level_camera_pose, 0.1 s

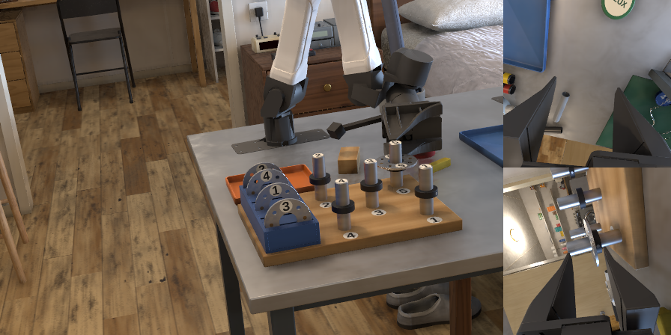R 190 438 1206, -3 17 -99, 1 99 17, 41. L 593 383 1319, -7 100 0, 97 7 24, 75. Camera 509, -4 35 94, 99 10 0
R548610552497517401501599517041 L648596580493600500597507524075

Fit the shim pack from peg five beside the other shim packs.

R548610551498517401501599517006
